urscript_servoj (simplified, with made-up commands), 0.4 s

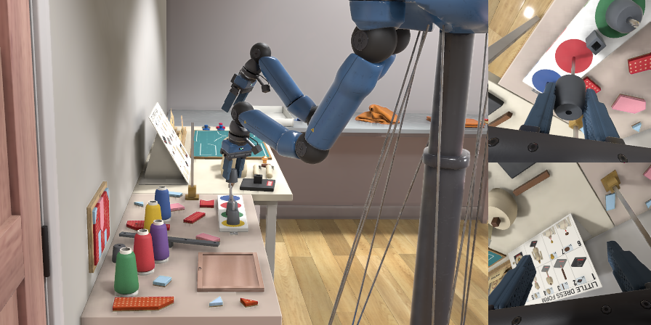R joints 10 32 106 3 -110 -4, 642 -300 324, 48 -4 -88, 7 100 0, 94. L joints -31 26 81 1 -92 -4, 558 -82 126, 20 -15 -97, 59 81 0, 37. Torso joints 732. Base. Camera -121 1815 646, 31 -92 -23, -95 -32 2
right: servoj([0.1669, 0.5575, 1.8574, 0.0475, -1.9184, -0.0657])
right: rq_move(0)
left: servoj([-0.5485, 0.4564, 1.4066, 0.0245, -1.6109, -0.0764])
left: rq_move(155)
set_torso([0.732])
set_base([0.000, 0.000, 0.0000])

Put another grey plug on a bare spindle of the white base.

left: servoj([-0.5429, 0.4410, 1.3839, 0.0257, -1.5734, -0.0826])
left: rq_move(255)
set_base([0.000, 0.000, 0.0002])
